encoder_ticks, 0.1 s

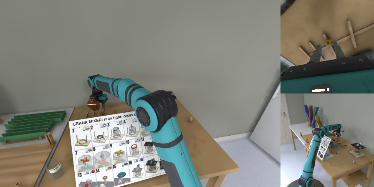R joints -44 28 73 0 78 -133, 690 602 851, 0 0 -100, -6 -100 0, 40. Base. Camera -66 252 1393, 88 6 -47, 7 -100 -1
1550,2368,2880,2045,2940,539,40,0,0,2048

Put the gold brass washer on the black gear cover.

1550,2369,2880,2045,2940,539,40,0,0,2048
